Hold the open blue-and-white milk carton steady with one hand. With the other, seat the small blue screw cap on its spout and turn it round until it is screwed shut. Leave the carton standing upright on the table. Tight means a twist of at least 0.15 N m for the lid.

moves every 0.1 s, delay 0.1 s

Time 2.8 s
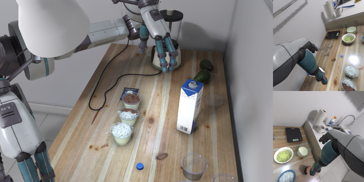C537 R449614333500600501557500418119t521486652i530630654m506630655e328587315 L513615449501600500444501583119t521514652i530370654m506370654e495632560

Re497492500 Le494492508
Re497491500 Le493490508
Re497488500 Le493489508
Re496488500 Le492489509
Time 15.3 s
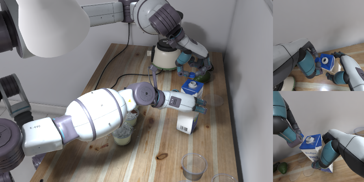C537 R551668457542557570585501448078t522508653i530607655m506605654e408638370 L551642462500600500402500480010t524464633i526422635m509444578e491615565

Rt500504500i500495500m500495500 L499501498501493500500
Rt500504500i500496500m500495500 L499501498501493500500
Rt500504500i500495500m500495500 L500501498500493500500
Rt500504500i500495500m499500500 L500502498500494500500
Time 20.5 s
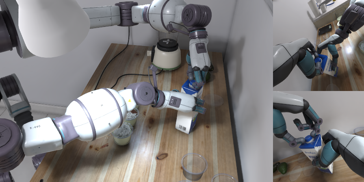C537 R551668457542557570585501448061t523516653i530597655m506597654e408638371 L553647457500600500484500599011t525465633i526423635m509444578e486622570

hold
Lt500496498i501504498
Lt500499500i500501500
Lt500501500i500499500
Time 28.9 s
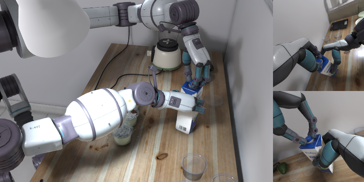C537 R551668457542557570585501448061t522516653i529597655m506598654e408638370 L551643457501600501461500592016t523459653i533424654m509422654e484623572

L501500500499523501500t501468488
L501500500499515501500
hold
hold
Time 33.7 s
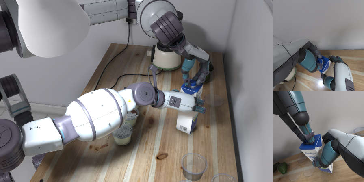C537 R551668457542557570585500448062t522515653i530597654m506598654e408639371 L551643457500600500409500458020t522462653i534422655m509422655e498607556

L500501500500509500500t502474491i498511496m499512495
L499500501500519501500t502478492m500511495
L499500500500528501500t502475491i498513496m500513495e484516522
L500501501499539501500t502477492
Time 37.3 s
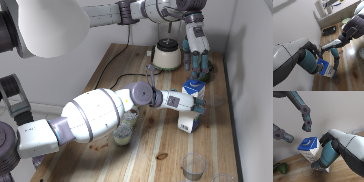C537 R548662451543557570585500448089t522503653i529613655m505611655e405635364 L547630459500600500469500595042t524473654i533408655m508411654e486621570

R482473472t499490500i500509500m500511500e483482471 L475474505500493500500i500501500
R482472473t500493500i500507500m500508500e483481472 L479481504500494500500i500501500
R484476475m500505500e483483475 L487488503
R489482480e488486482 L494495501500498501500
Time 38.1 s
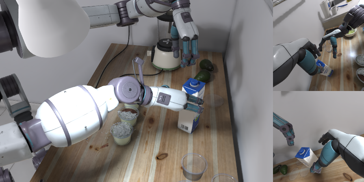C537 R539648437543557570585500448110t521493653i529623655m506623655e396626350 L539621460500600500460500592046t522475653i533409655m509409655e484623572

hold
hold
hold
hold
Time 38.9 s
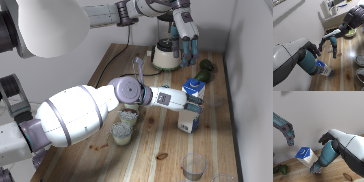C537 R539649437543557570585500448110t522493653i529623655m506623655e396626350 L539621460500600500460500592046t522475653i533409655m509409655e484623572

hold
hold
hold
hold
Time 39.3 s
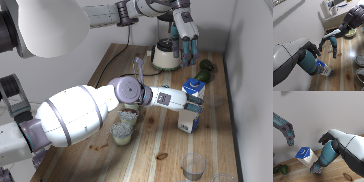C537 R539649437543557570585500448110t522493653i529623655m506623655e396626350 L539621460500600500460500592046t522475653i533409655m509409655e484623572

hold
hold
hold
hold
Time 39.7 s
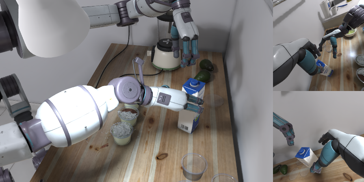C537 R539649437543557570585500448110t522493653i529623655m506623655e396626350 L539621460500600500460500592046t522475653i533409655m509409655e484623572

done
